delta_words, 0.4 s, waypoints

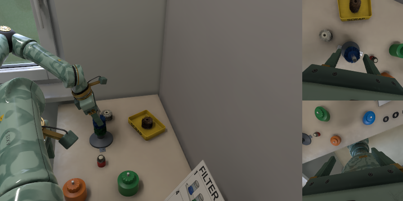R -224 485 339, 0 100 0, 8 0 -100, 110. L -179 653 733, 33 94 9, 30 -2 -95, 68. Base. Camera 786, 3 61 79, 100 -5 0

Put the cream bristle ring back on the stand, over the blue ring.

R right 0 L right 1 up 66 away 11 tipaway 0 B500500500
